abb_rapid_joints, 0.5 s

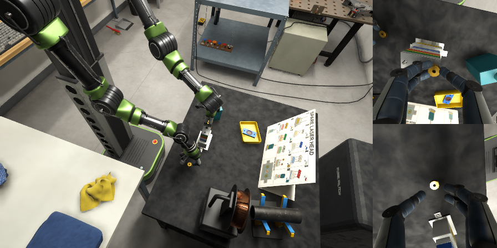R joints -7 12 60 -22 -39 -144, 573 -185 62, -3 0 -100, -96 26 3, 36, tips 0 -27 146, 12 26 146, -12 26 146. L joints -26 38 38 -32 -96 -57, 600 30 164, 0 -5 -100, -9 99 -5, 13, tips 0 16 144, 12 -13 145, -12 -15 145. Torso joints 843. Base. Camera 663 -604 1054, -16 53 -83, 94 34 4
T_ROB_R: MoveAbsJ [-7.1,12.5,60.0,-22.4,-38.6,-144.4], vmax, fine, tool0;
T_ROB_R: g_MoveTo 35.8;
T_ROB_R: Set_thumb [0.0,-27.1,145.6];
T_ROB_R: Set_index [11.5,25.7,146.3];
T_ROB_R: Set_middle [-11.5,25.8,146.4];
T_ROB_L: MoveAbsJ [-25.6,37.5,38.5,-31.6,-96.2,-57.0], vmax, fine, tool0;
T_ROB_L: g_MoveTo 13.2;
T_ROB_L: Set_thumb [0.0,16.1,143.7];
T_ROB_L: Set_index [11.5,-12.8,145.1];
T_ROB_L: Set_middle [-11.5,-15.4,145.1];
Set_torso [843.2];
Set_base [0.0,0.0,0.0];

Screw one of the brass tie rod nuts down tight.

T_ROB_R: MoveAbsJ [-7.1,12.4,60.1,-22.4,-38.6,-144.4], vmax, fine, tool0;
T_ROB_R: g_MoveTo 36.0;
T_ROB_R: Set_thumb [0.0,-27.4,145.7];
T_ROB_R: Set_index [11.5,25.6,146.4];
T_ROB_R: Set_middle [-11.5,26.1,146.5];
T_ROB_L: MoveAbsJ [-24.8,20.6,66.2,-29.7,-60.7,-127.2], vmax, fine, tool0;
T_ROB_L: g_MoveTo 0.4;
T_ROB_L: Set_thumb [0.0,-7.5,132.0];
T_ROB_L: Set_index [11.5,4.0,137.2];
T_ROB_L: Set_middle [-11.5,3.2,137.2];
Set_base [0.1,0.0,0.0];
